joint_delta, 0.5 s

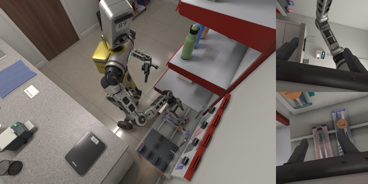R joints 49 33 -76 95 13 -82 -90, 535 -187 838, 61 -28 -74, -43 -90 0, 72. L joints -26 27 -16 130 -70 55 2, 224 11 989, 9 -99 12, -1 12 99, 110. Torso joints 448. Base. Camera 346 -629 1843, -15 49 -86, 97 22 -5

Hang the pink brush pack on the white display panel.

R506461528392631550421500 B500500500
